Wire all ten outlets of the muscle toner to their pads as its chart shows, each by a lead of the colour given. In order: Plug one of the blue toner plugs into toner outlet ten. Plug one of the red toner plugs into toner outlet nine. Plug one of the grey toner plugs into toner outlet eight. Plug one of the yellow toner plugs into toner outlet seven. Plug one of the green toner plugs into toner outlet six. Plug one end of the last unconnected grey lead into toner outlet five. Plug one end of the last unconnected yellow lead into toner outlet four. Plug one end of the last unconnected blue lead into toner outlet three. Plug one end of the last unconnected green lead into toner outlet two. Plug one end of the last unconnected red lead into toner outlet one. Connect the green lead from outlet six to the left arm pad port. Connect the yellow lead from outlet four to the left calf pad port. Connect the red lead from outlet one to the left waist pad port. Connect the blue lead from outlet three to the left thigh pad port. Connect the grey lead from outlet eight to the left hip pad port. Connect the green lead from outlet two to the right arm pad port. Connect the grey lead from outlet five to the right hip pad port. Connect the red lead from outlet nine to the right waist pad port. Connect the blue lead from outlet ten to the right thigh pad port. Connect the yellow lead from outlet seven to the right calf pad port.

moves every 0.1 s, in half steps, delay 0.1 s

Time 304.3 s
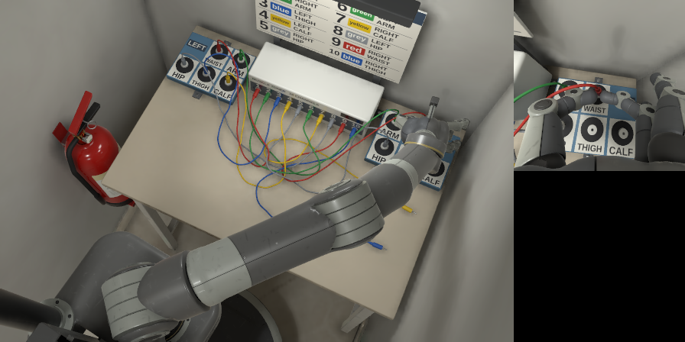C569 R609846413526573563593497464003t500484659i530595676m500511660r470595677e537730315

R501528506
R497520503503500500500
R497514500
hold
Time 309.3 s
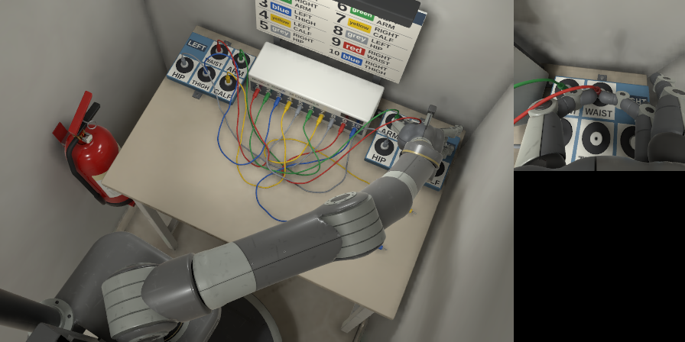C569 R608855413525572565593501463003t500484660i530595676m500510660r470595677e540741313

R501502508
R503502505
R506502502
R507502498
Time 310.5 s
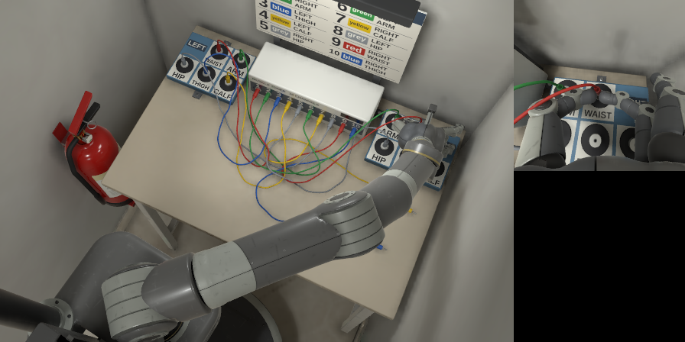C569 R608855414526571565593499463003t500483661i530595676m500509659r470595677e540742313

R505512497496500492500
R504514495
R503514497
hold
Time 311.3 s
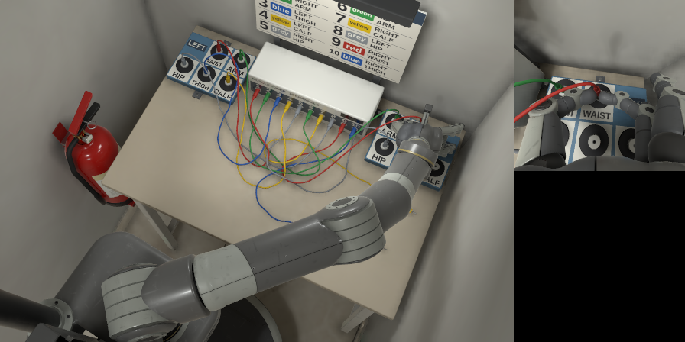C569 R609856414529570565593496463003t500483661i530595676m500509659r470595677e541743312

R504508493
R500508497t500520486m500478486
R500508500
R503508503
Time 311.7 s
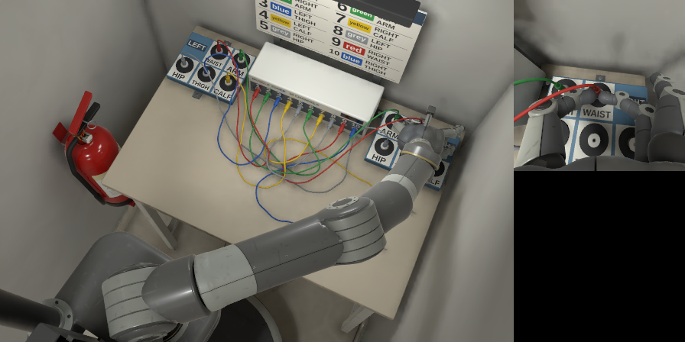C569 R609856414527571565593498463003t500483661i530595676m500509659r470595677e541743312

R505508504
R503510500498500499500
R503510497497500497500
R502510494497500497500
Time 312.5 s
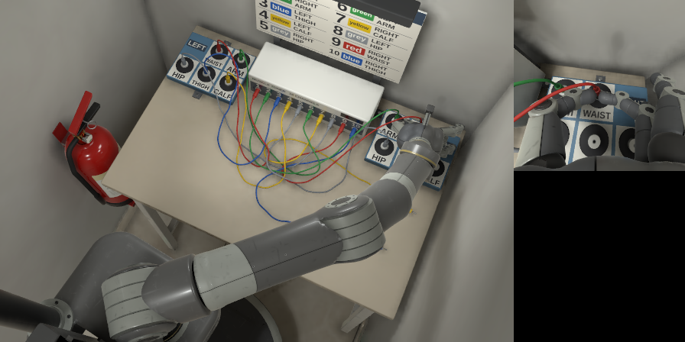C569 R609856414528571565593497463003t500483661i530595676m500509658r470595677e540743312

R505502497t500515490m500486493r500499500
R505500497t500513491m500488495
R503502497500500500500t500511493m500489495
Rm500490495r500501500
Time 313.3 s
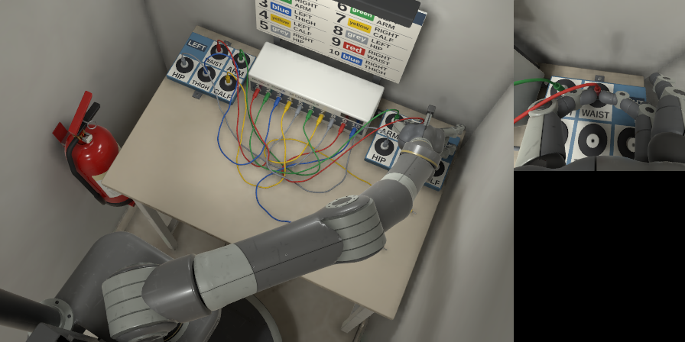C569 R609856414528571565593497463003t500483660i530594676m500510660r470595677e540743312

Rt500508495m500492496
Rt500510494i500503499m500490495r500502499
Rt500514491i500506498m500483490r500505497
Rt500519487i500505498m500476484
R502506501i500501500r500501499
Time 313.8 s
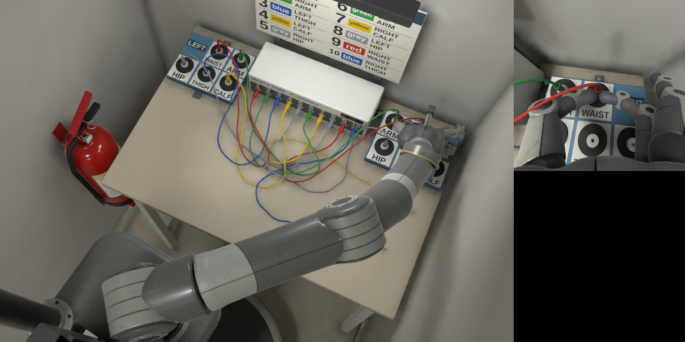C569 R609856414528571565593497463003t500483660i530597675m500510660r470596676e540743312

R502508501498500496500i500497501r500498501
R501510498m500476484r500497502
R501512498498502496500i500497501
hold
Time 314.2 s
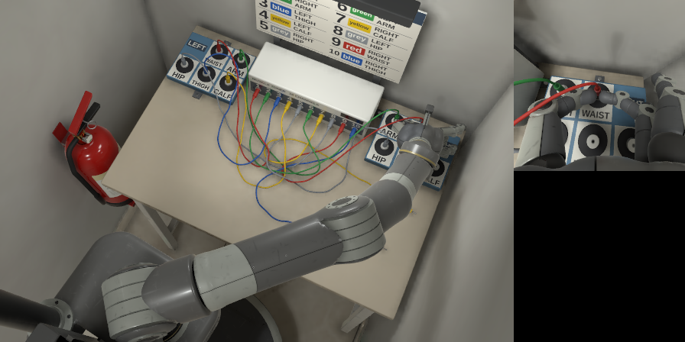C569 R609856414529571565593495464003t500483661i530596675m500510660r470597675e541743312

R503510500498500499500
hold
hold
R501504498t500510494m500487493
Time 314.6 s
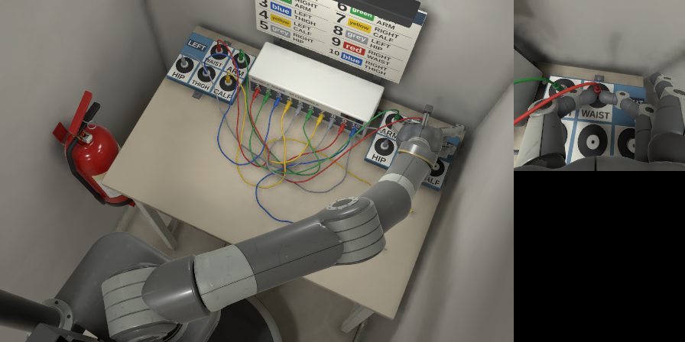C569 R609857414530571564593494463003t500483661i530595676m500510660r470596676e541743312

R501498498t500500499m500499500
Rt500498500m500501500
Rt500497500m500503500
R500498500t500496500m500505500
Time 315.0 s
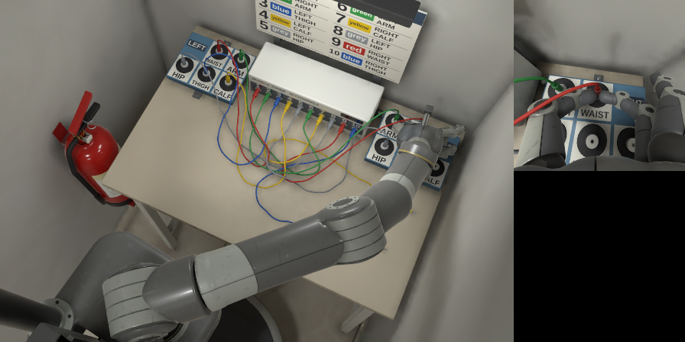C569 R609857414530571564593494463004t500483660i530595676m500510661r470596676e541743312

Rt500494499i500508496m500508500r500508496
R502498504498500496500t500496499i500516491r500517490
R504496511496500492500t500499498i500517490r500520487
R503496515498500490500i500516490r500516489
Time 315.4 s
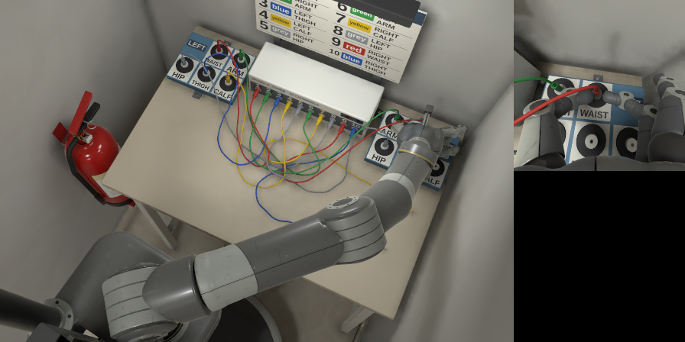C569 R610856414531571563593492463016t500478660i530603672m500517660r470603672e541743312

R504498514498500490500t500508499i500516488m500495500r500515489
Rt500507499
Rt500501500m500495500
Rt500499499m500499499
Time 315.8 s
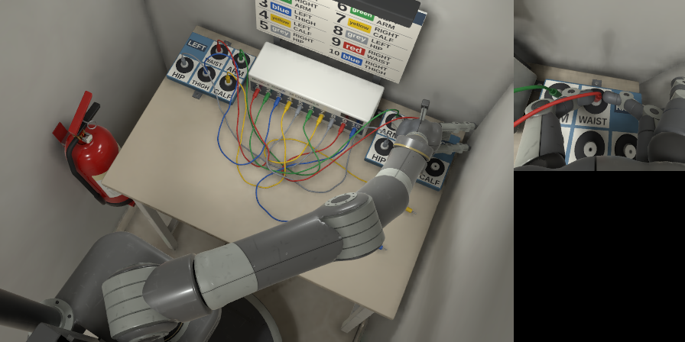C569 R610856417535570562592486464009t500482658i530623658m500515661r470624658e540743314

R501500498t500506496i500498502m500490494r500499501
Rt500513493i500494505m500481488r500496504
Rt500517490i500493506m500475483r500492507
Ri500492506m500476484r500491507
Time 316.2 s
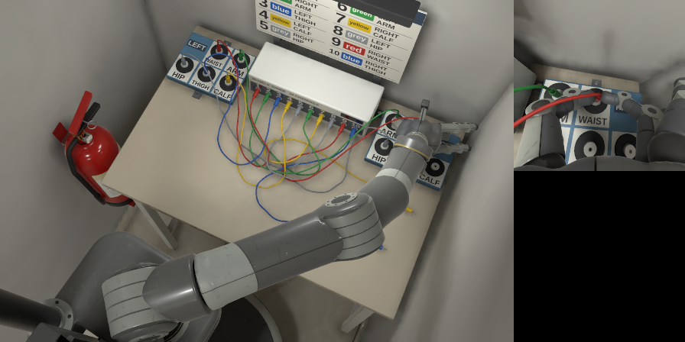C569 R610856416535570562592486463006t500483657i530621660m500512659r470621660e540744313

Rt500517490i500492506r500492506
Ri500492506m500476484r500492506
R500504497i500492505r500492505
R498510496i500492505r500493504
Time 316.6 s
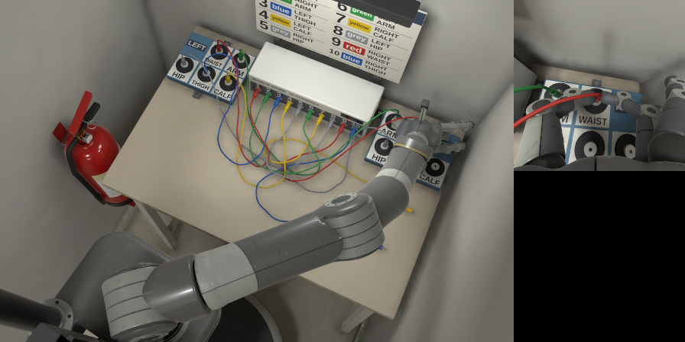C569 R610856416535570562592486463005t500483658i530613666m500511659r470612667e540744313

R498518496i500492505r500496502
R500522497i500492505r500494503
R500526497i500492504r500493504
R500530497
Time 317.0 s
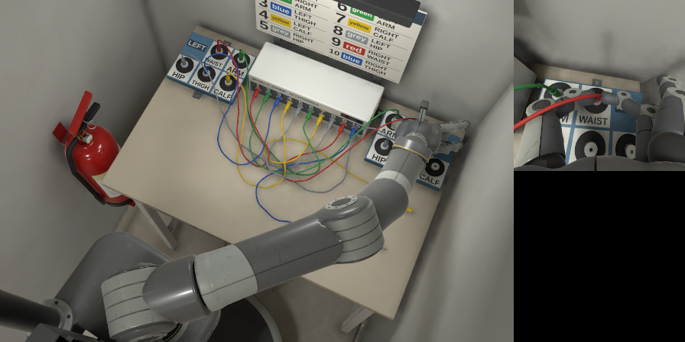C569 R610857416535570563592486463005t500483657i530602673m500511658r470603672e540745313

Ri500495502r500495502
R501528496
hold
Ri500498501m500475485r500498501
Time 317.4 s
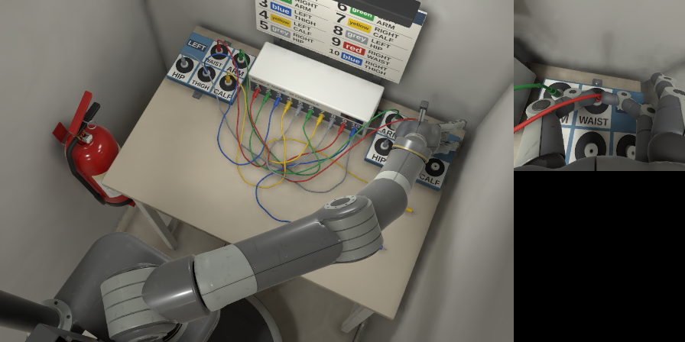C569 R610857417535570563592486463005t500483657i530595676m500512658r470596676e540746313

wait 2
R499528494
hold
R502526494
hold
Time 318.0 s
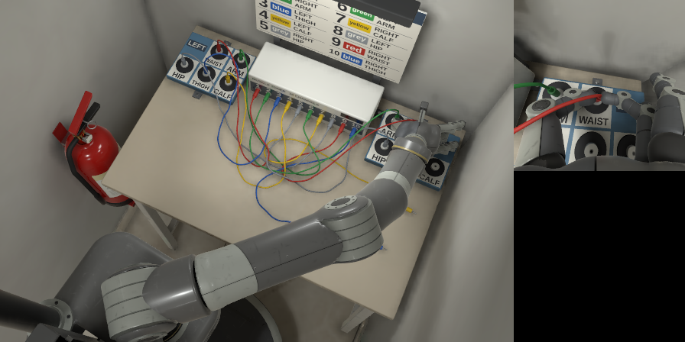C569 R610858416535570562592486463005t500483657i530594676m500512658r470595676e540746313

R501522493
R496522492
R495522493
R495522496
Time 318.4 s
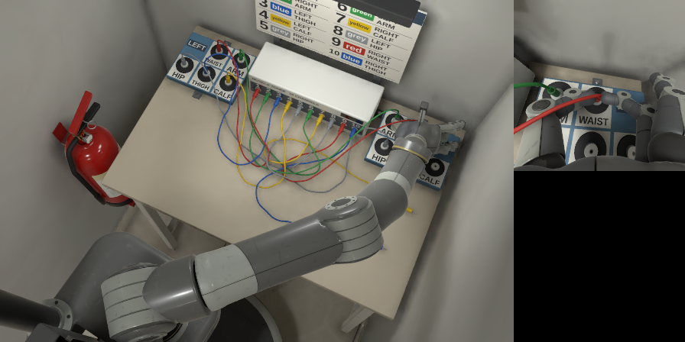C569 R610858416535570562592486463005t500483657i530594676m500512658r470595676e541746313

R498522499
R501522498
hold
R499522494
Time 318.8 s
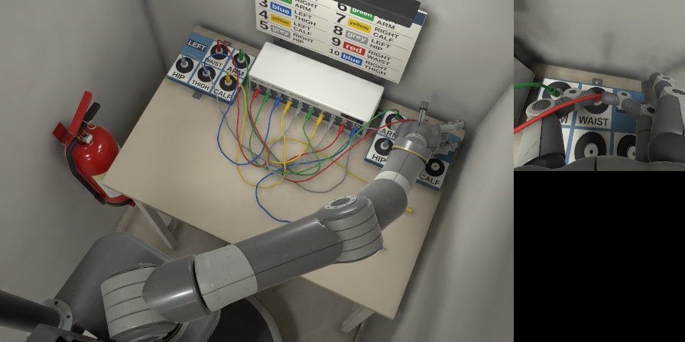C569 R610858416535570562592486463005t500483657i530594676m500512658r470595676e540746313

hold
hold
R501512496t500515492i500503499m500478487r500503499
R500502497t500507496i500515492m500489494r500514492
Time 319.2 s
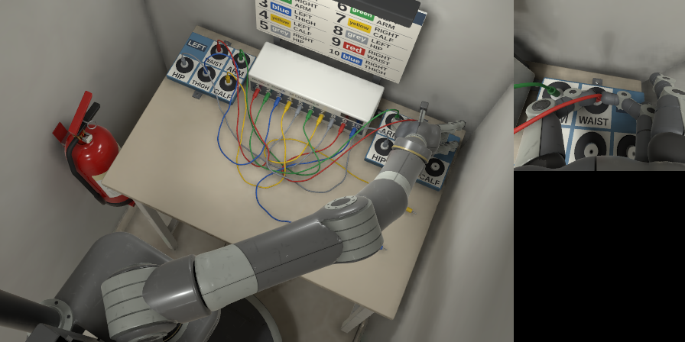C569 R610858416535570562592486463005t500483657i530594676m500512658r470595676e540746313

R500502497t500499499i500521487m500502500r500520489
Rt500496500i500521486m500507501r500525483
Rt500495500i500515489m500508501r500515489
R500502500t500496501i500509493m500507502
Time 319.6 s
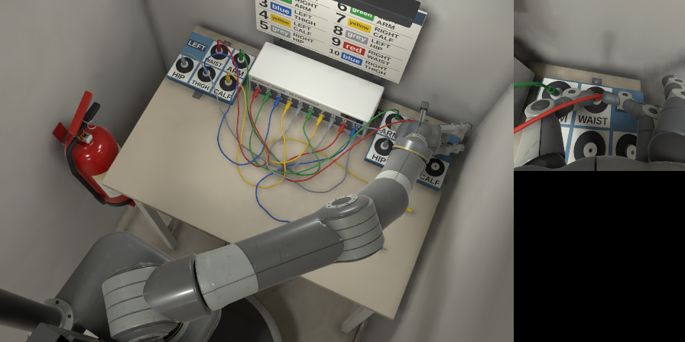C569 R610858416535570562592486463010t500481657i530614665m500514659r470616665e540745313

Ri500506495m500502501r500504496
Rt500500501
Rt500501500r500503497
Rt500501500r500504496
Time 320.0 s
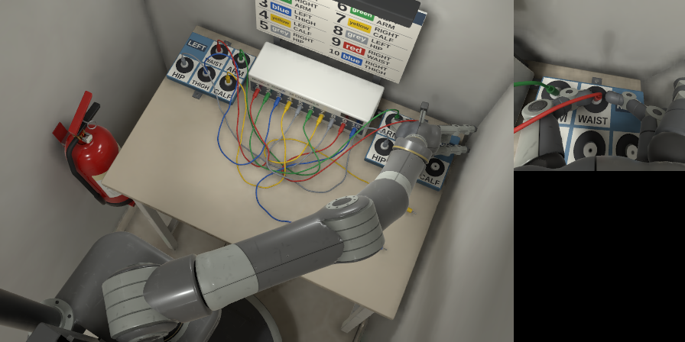C569 R610858416535570562592486463018t500479658i530624657m500519660r470621660e540746313

R498498499t500501500m500499500
R497496497t500501500
R495488491
R490480481m500499500
R483468470498500499500
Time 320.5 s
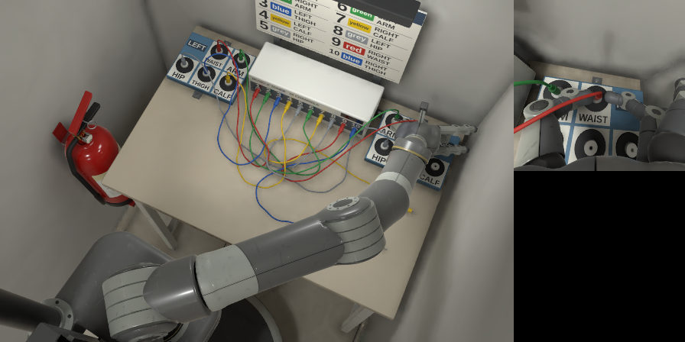C569 R609856415535570562592486463016t500479658i530624657m500519660r470621660e541743309

R476458460497498497500
R471450450491494492500
R470448442483490486500
R468450441476486483500e474402494
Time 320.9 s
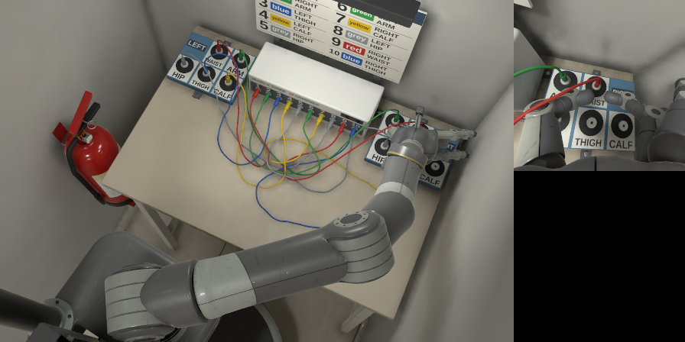C569 R605848406537571560592481465015t500479658i530624657m500518660r470621660e542733301

R467454439467482478500e458394520
R468460438462480474500e445392543
R468466438459480474500e436400559
R471474438458480476500
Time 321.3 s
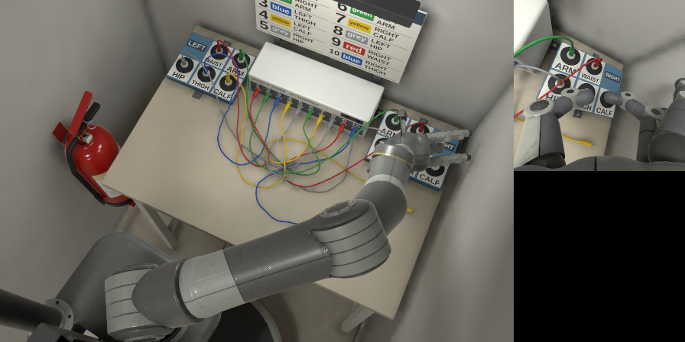C569 R598838393543576549590460484015t500479658i530624657m500518660r470621660e534712302

R471482438457478477500
R469490436455478479500
R469494436454478478500
R469500436452478479500
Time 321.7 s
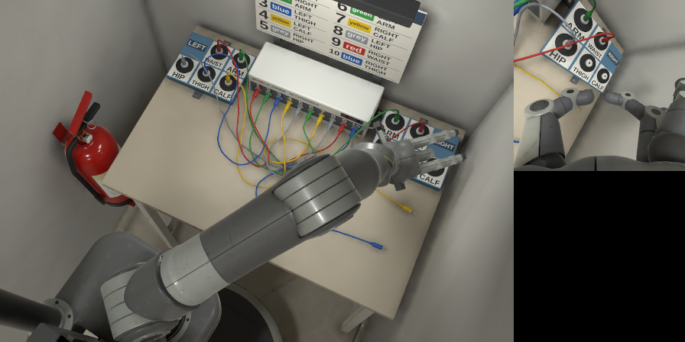C569 R591834378550580533581444514015t500479658i530624657m500518660r470621660e521696314

R469506436453478482500
R471514438454478483500e441494573
R469520436453480485500e447506571
R468522435452480486500e445514577
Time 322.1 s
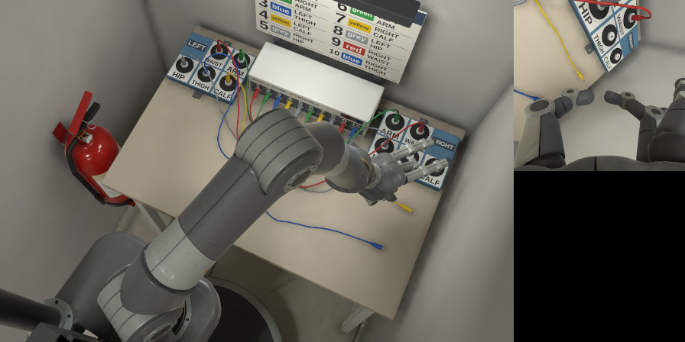C569 R584835364558580515567443547015t500479658i530624657m500518660r470621660e508691328

R468522438452478486500e444522578
R467526439450480488500e447532578
R470530439451480491500e451542579
R473532444455482492500e456548573
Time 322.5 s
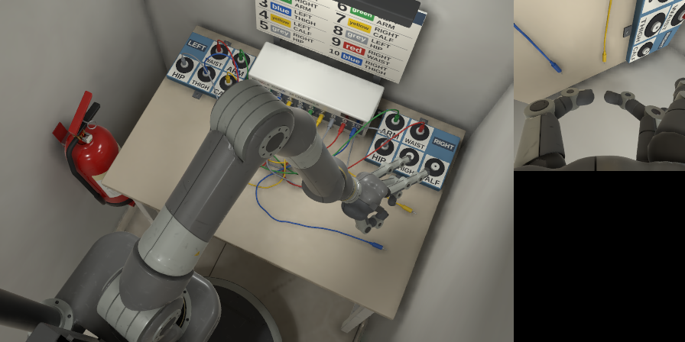C569 R576841348565576495550462578015t500479658i530624657m500518660r470621660e496697346

R475534454462486492500e464554563
R482532465471490494500e474550551
R489526478480494496500e487540535
R495518488488496498500e491526524
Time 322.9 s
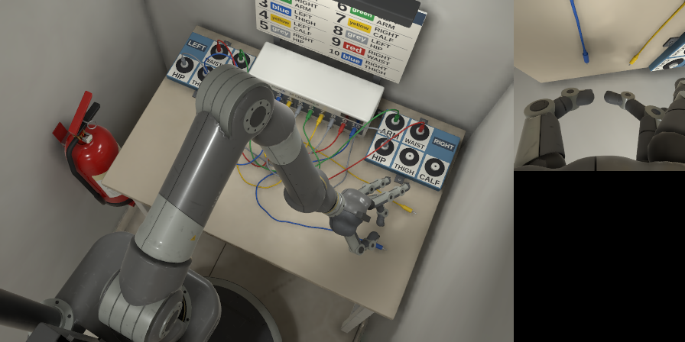C569 R572847339569571485541480589015t500479658i530624657m500518660r470621660e491705355

Re493512512
hold
hold
hold
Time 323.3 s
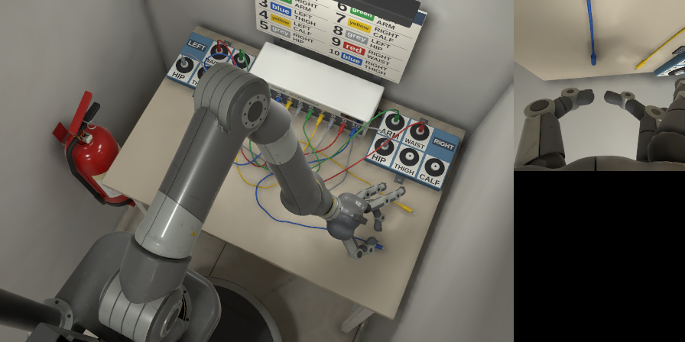C569 R571849337569570482539484591015t500479658i530624657m500518660r470621660e490708358

hold
R503518500500502500500
R504536498
R510556498
R512566495e534560509
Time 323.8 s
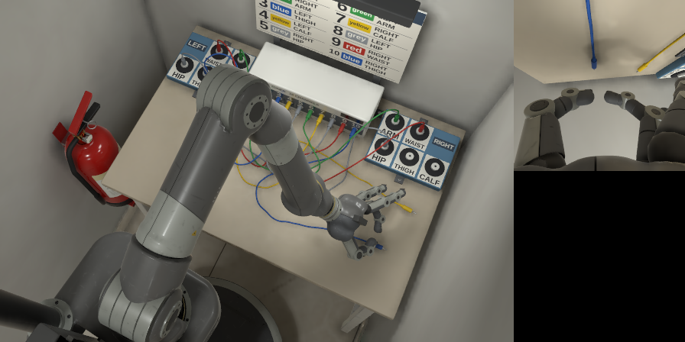C569 R572855337569570482540484590015t500479658i530624657m500518660r470621660e493715360

R509560495e529554506
R504546498e520542504
R500528500500502500500e510526503
R500516500t500504500m500495500r500503497
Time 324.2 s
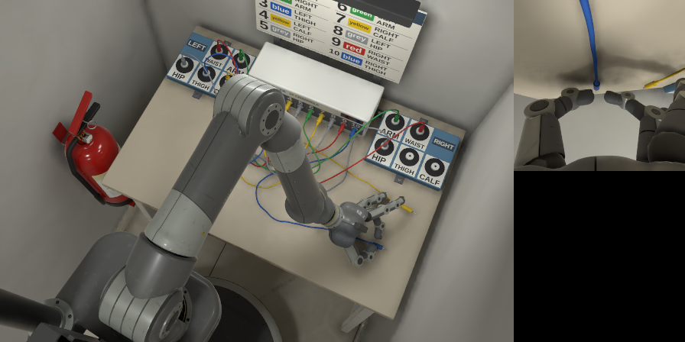C569 R574867336569570481540485590015t500479658i530624657m500518660r470621660e497725361

R500510500t500505500
Rm500495500
Rt500504500m500495500
Rt500504500m500495500
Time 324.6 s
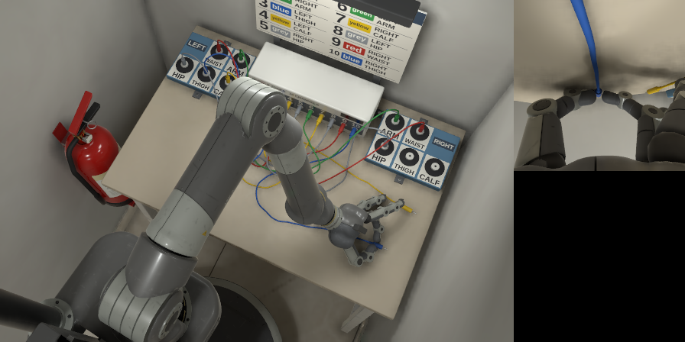C569 R574869336569570481541485590006t500484658i530624657m500513660r470621661e498726362

Rt500501500m500499500
Rt500503497i500498502m500493495r500503498
Rt500507495i500495504m500486491r500499501
Rt500511493i500493506m500481487r500495504
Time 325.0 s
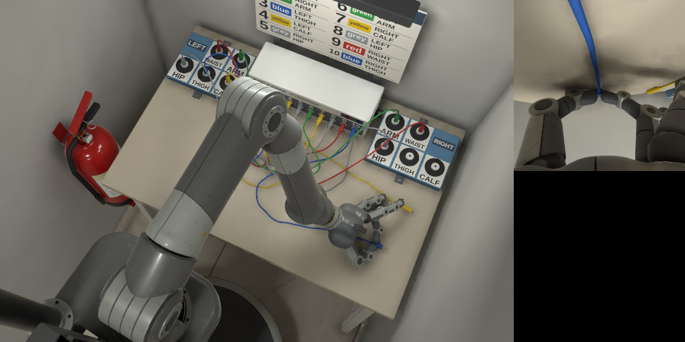C569 R574869336569570481541485590004t500485658i530624657m500512661r470621660e498726361

Rt500509494i500492506m500484490r500492506
R500492500t500506496i500492506m500489493r500492506
R502482501i500492506r500492506
R502462504503500500500i500492505m500488493r500492505
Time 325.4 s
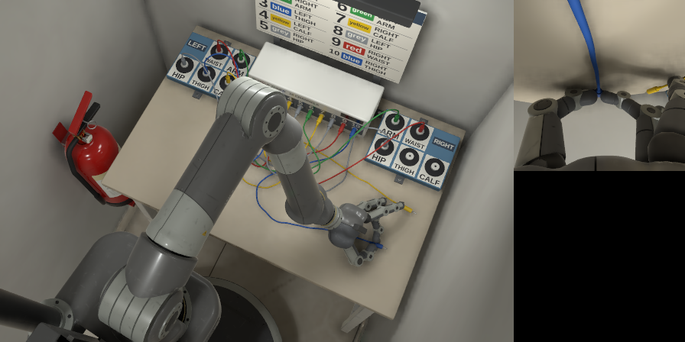C569 R574868336569570481541485590004t500484658i530614665m500512661r470613666e497725361

R502444504507504498500i500492505r500493505
R504428508510508498500i500492505r500495503
R507418514514512499500i500492505r500496502e480424474
R509422520521518496500i500492504m500487492r500499500e485428467
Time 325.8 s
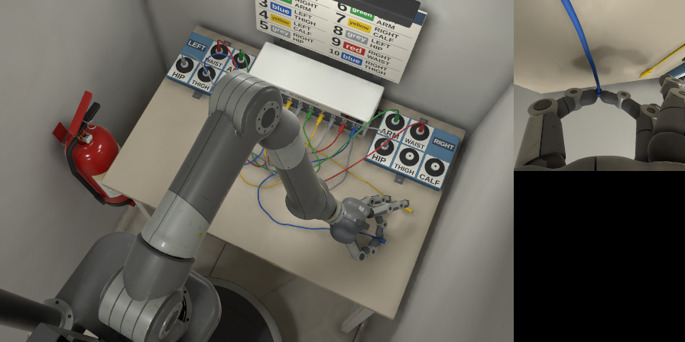C569 R574856337569570482543480588004t500484658i530605671m500512661r470606671e495715359

R513436526528522494500t500508495i500492504m500485491r500498501
R516454534533526494500t500510494m500483489r500496502
R518466541539530493500t500511492m500481487
R519474544542534493500t500513492m500479486
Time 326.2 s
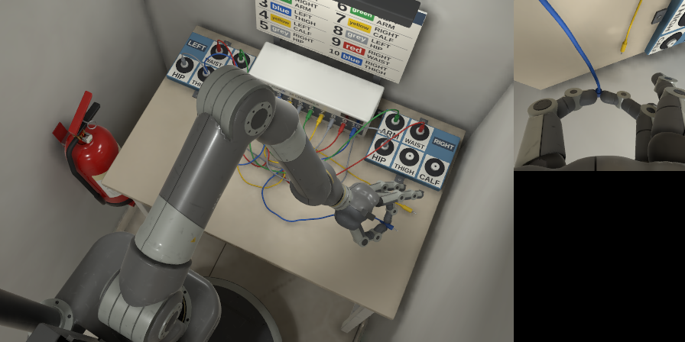C569 R577841345569571486557458570004t500484658i530596676m500512661r470601674e493700350

R520478542542534493500t500514491m500477484r500497501
R520478542542532496500i500499500r500497501
R520478542542532496500t500516490m500475483r500497501
R519480544542532496500r500497501
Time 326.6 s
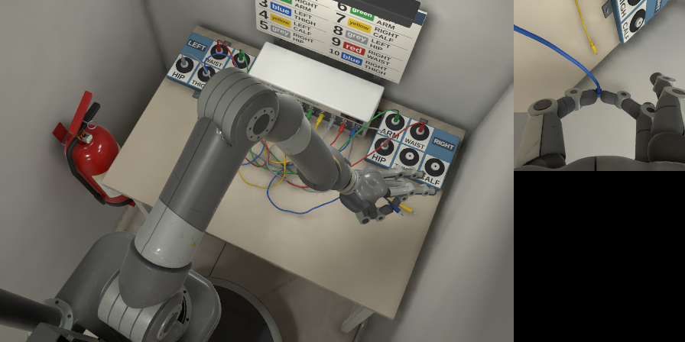C569 R581837353569571491568439541004t500484658i530595676m500512660r470598675e494697348

R519482544544532497500
R520484545544532497500
R520488542542534499500
R519492544544534500500
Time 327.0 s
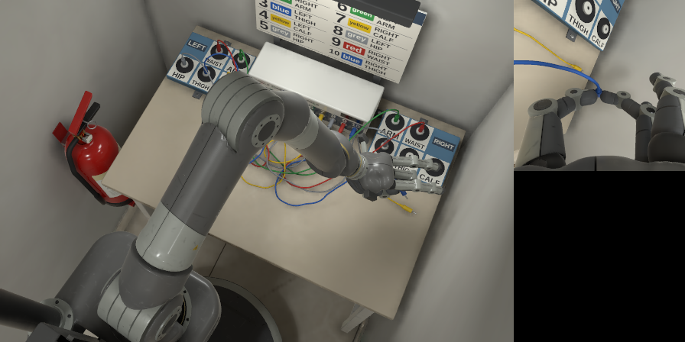C569 R586833363570572496572430500004t500484658i530594676m500512661r470595676e496696345

R519496544544532500500
R517498542544532500500
R519498544543532501500
R519500544543532501500
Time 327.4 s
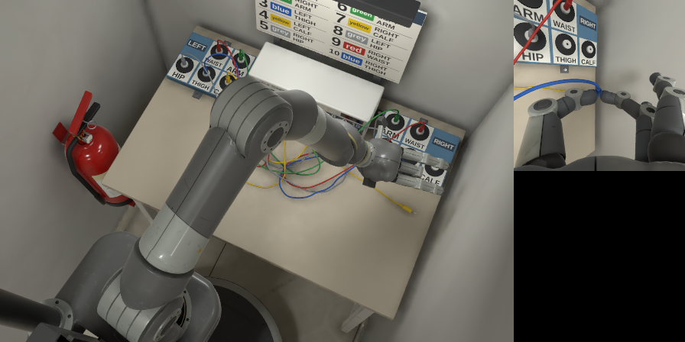C569 R590832373569572502566437459004t500484658i530594676m500512661r470595676e499697343

R519506544543534501500
R520510542542534503500
R519514544543532504500e529524493
R517522542543532504500
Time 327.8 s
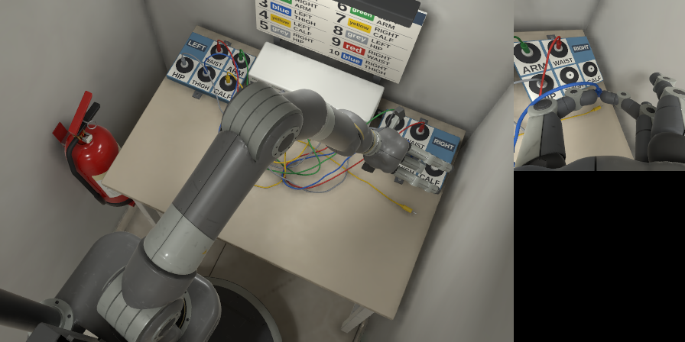C569 R594833382569572507551458425004t500484658i530594676m500512661r470595676e503701343

R518528541543532504500
R517538540537528505500
R515546533533524504500
R509548523526518503500
